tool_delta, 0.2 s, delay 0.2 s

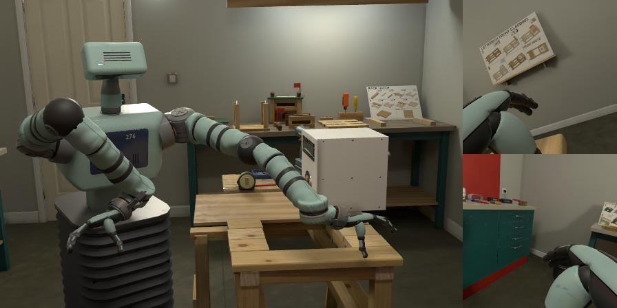R -341 447 1069, 4 75 -66, -94 -19 -27, 81, tips 13 -19 99, 18 97 99, 3 98 101. L 382 488 1176, 55 82 -18, -80 44 -42, 81, tips 13 16 100, 18 -94 101, 3 -95 102. Base. Camera 1337, -1 20 98, 100 3 0

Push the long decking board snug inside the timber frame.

R500500500t499500500i500500500m500500500 L498500499500500500500t500499500m501500499 B500500500
